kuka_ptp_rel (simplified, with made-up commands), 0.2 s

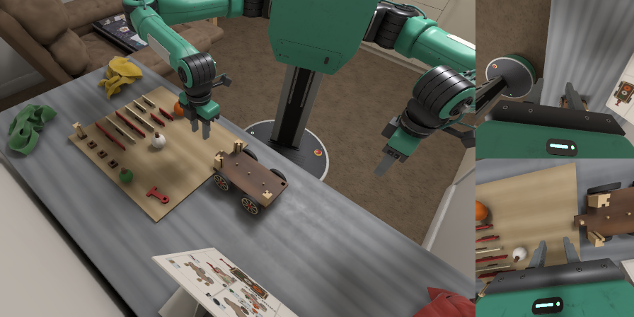R joints 90 45 -87 101 -90 92 77, 599 -222 123, 1 0 -100, 36 93 1, 35. L joints 95 46 -79 93 95 -103 -63, 620 264 230, 1 -2 -100, 93 -37 1, 46. Torso joints 553. Camera 1125 46 724, -61 -17 -78, -34 94 6

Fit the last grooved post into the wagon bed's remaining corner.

R: PTP_REL {A1 0.89, A2 4.10, A3 -1.27, A4 -2.00, A5 0.45, A6 -0.71, A7 -6.08}
L: PTP_REL {A1 0.18, A2 -0.09, A3 0.06, A4 -0.14, A5 0.11, A6 -0.19, A7 -0.01}
SET_torso({t1 -2.2})
